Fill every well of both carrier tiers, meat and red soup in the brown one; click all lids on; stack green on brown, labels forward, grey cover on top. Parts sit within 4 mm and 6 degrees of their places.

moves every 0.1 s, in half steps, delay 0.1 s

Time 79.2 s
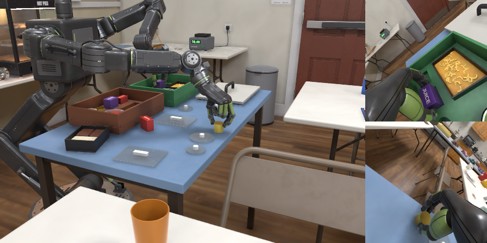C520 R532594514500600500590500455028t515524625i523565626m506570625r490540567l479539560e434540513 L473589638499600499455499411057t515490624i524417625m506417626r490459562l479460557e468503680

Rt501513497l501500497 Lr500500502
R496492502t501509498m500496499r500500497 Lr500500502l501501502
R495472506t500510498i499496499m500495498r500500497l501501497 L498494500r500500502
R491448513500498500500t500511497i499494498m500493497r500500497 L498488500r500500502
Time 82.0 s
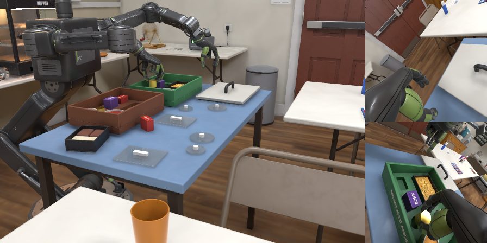C520 R467583626500600499598500519023t515528624i524564625m506568625r490542556l478542551e448530544 L536575670500600500418500443056t515489624i523418625m506417626r490460566l479461560e460512708

R498498498
Rt502516495m500490496r500501500
hold
hold
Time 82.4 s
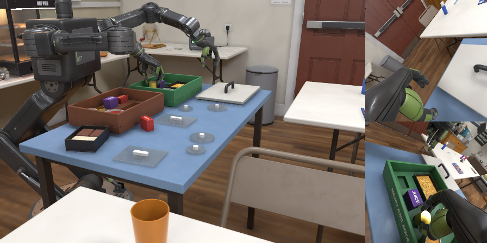C520 R467584625500600500598500519023t515528624i524564625m506568625r490542556l478542551e448530544 L536575670500600500418500443056t515489624i523418625m506417626r490460566l479461560e460512708

R498498496
L496496496
hold
hold
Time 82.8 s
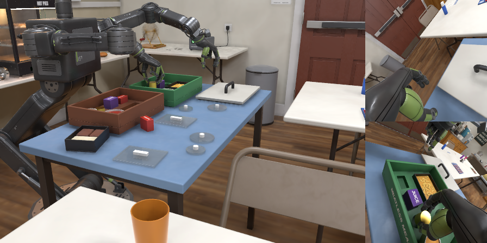C520 R467584625500600500598500519023t516528624i524564625m506568625r490543556l478542551e448530544 L536575669500600500418500443056t515489624i523418625m506417626r490460566l479461560e460512708

R496498498
R496500498496500500500
R496504498492500501500
R496512500
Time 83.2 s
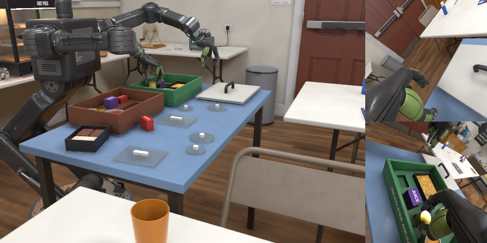C520 R466584625500600498598501519023t516528624i524564625m506568625r490543556l478542551e448530544 L536575669500600500418500443056t515489624i523418625m506417626r490460566l479461560e460512708

R496518500
R496526498
R498528498
R498518498
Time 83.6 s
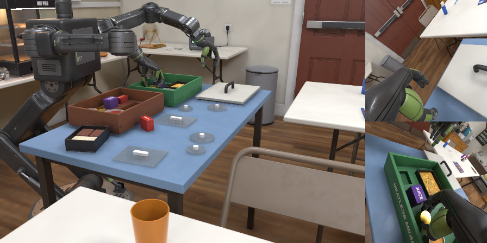C520 R466589625499600496598502519023t516528624i524564625m506568625r490543556l478542551e448532545 L536575669500600500418500443056t515489624i523418625m506417626r490460566l479461560e460512708

hold
hold
Rt500508498i499497499m500495498 Lt500495500i500505500m500505500
R498498500t500499500i500499500m500499500
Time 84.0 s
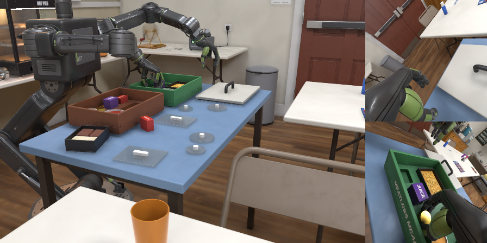C520 R466591625499600496598501519023t516527624i524564625m506568625r490543556l478542551e448533545 L536575669500600500418500443056t515489624i523418625m506418626r490460566l479461560e460512708

R498496500t500498500i500502500m500502500 Lt500495500i500505500m500505500
Rt500496500i500505500m500504500 Lt500496500i500505500m500505500
R498494500t500496500i500508500m500506500r500499502l500499501 Lt500496500i500505500m500505500
R498488498t500496500i500509500m500505500r500498504l501498505 Lt500496500
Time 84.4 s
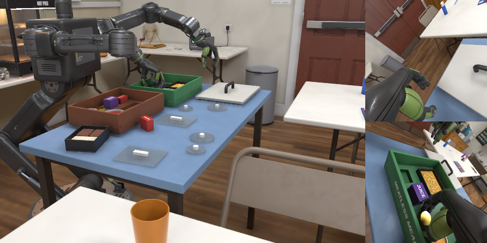C520 R466590625499600496598501519030t516524624i523566624m506571625r490543556l478542551e448533545 L536575669500600500418500443043t515483624i523425625m506424626r490460566l479461560e460512708

R498470496i500509501m500502500r500499503l500499503 Li500501500
R497454490t500498500i500506501r500499506l501499505 L498496496t500492499i500504500m500504499r500500499l500500498
R498442464500504500500l500499504 L494492481t500499500i501500500m500500499r500500501l501500500
R497438433500506498500i500499500r500499505e482472436 L488486461m500499500l500500501
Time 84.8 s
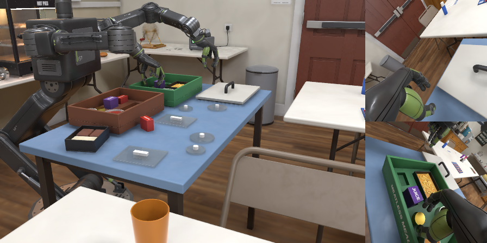C520 R466583623499600496598501519040t516520624i523576625m506574625r490541562l478540556e448530544 L536575669500600500418500443033t515477624i523428625m506429625r490460565l479461559e460512708

R496446405502508498500i500497500r500500502l500499502e471478413 L481486432i500498500r500500501l500500501
R495458389502510500500r500500502e460486399 L475488409
R496468383502512498500r500500501l501500501 L472492397
R496476383500512498500 L473498393
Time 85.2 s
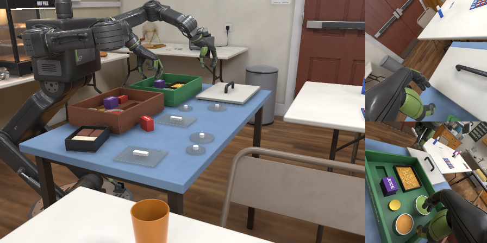C520 R466573602501600498599500512039t515520624i523574625m506574625r490540565l478539559e441525526 L532573653500600500418500443037t515479624i524427625m506427625r490460566l478461560e464509701

R496480383500512498500 L473498391
R496484383500510500500 L471498392
R496488381500510500500 L471500390
R496490381502512498500 L471504390
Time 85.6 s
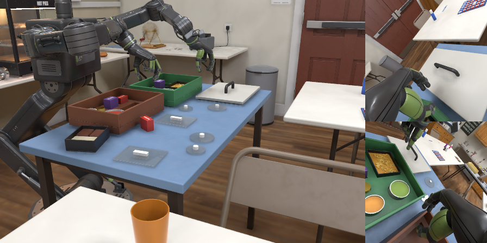C520 R465569576502600498600498504039t515520624i523574625m506574625r490540566l479539559e426524503 L526573629500600500418500443037t515479624i524427625m506427625r490460566l478461560e469508684

R496494381502512498500 L471506390e510498403
R496498381500512498500 L473508393e506504400
R496500381500512498500 L473510393
R496504383500512498500 L472516397
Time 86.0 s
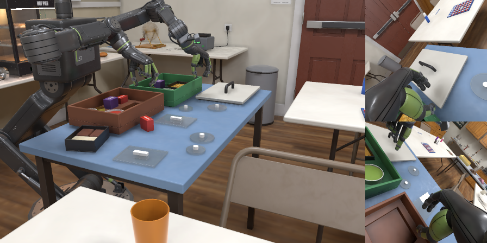C520 R465569550503600499600497495039t515520624i523574625m506574625r490540566l479539559e402527487 L520575605500600500418500443037t515479624i524427625m506427625r490460566l478461560e472508664

R497508391500510498500 L476522405
R498512403500510498500 L480526420
R497514429500508498500 L486528444
R498516458 L491526471
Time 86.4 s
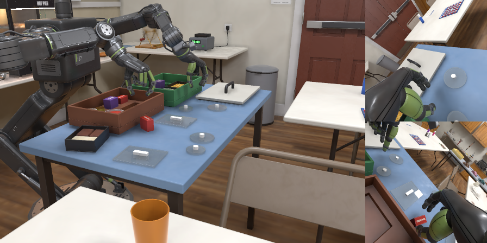C520 R464571526505600500599495487039t515520624i523574625m506574625r490540566l479539559e382531481 L515581585500600500418500443037t515479624i524427625m506427625r490460566l478461560e470514644

R498510484 L497516492e501522488
hold
hold
R500496502
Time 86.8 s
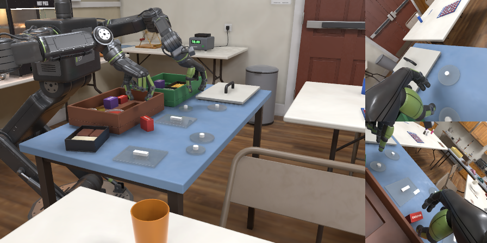C520 R464573523505600499599495486039t515520624i523574625m506574625r490540566l479539559e377533480 L514584582500600500418500443037t515479624i524427625m506427625r490460566l478461560e470518640

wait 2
R500498504 L500498504
R499496506 L499498506
R499496506
hold
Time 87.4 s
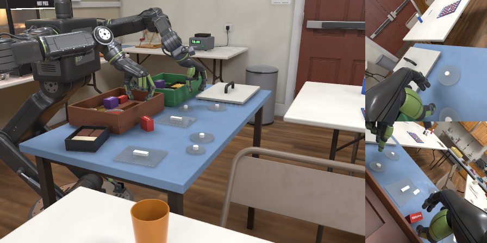C520 R464573523505600499599495486039t515520624i523574625m506574625r490540566l479539559e377532480 L514584583500600500418500443037t515479624i524427625m506427625r490460566l478461560e470518640

hold
hold
B498496500
B495487500
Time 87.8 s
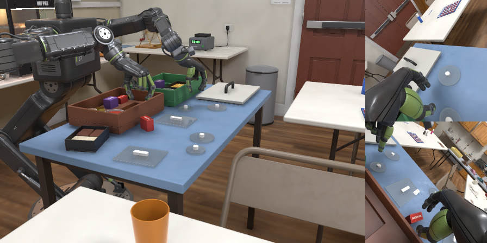C520 R464573523505600499599495486039t515520624i523574625m506574625r490540566l479539559e377532480 L514584583500600500418500443037t515479624i524427625m506427625r490460566l478461560e470518640

B491477500
R494500495500502498500 B487468499
B484459499
B482453499
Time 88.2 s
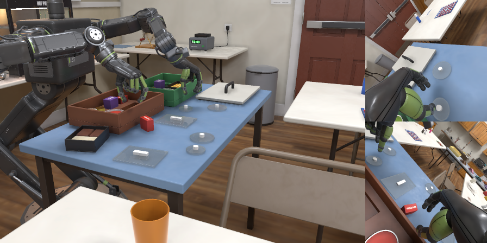C520 R457573514505600499599494485039t515520624i523574625m506574625r490540566l479539559e371532472 L507584573500600500418500443037t515479624i524427625m506427625r490460566l478461560e465517632

B479448499
B478445499
B478443499
B478443499
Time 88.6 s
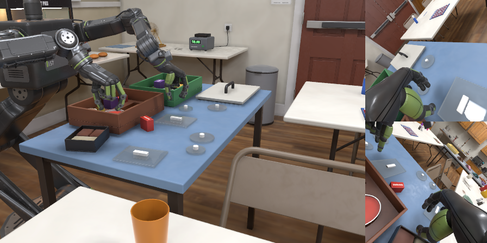C520 R442573493506600499599494485039t515520624i523574625m506574625r490540566l479539559e357533453 L492584552500600500418500443037t515479624i524427625m506427625r490460566l478461560e451518613

B478445499
B479449499
B482454499
R499496506 B485461500
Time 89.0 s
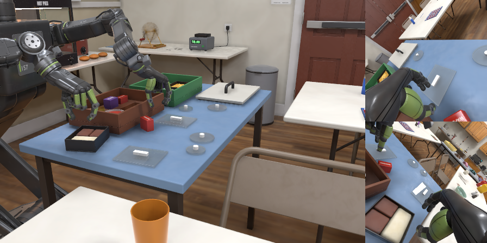C520 R427573472506600499599494485039t515520624i523574625m506574625r490540566l479539559e342533432 L477584531500600500417500444037t515479624i524427625m506427625r490460566l478461560e436518592

B488469500
B491478500
B495488499
hold
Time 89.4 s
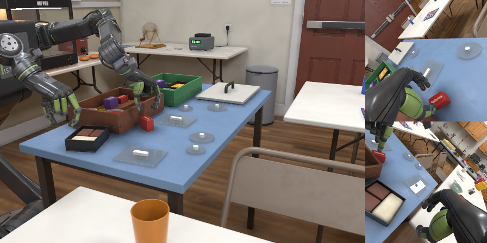C520 R419573461506600499599494485039t515520624i523574625m506574625r490540566l479539559e333532420 L470584520500600500417500444037t515479624i524427625m506427625r490460566l478461560e427518579

hold
hold
hold
hold
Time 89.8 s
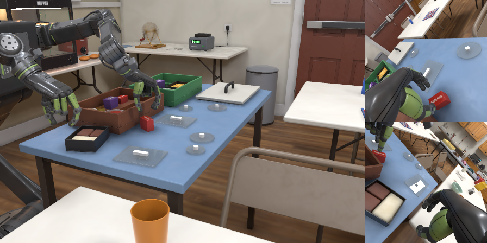C520 R420573462505600499599495485039t515520624i523574625m506574625r490540566l479539559e332532419 L470584521500600500417500444037t515479624i524427625m506427625r490460566l478461560e426518579

hold
hold
hold
L500512502
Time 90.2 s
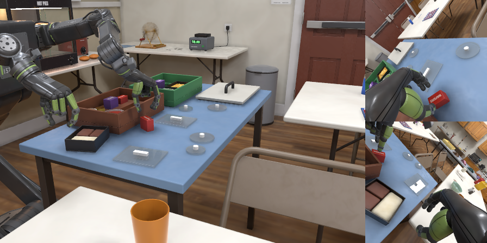C520 R419573461505600499599494484039t515520624i523574625m506574625r490540566l479539559e332533419 L470584520500600500417500444037t515479624i524427625m506427625r490460566l478461560e426518578

L498526500e505530494
L498534500e506540497
L500536502e504534496
L500532502e502528496
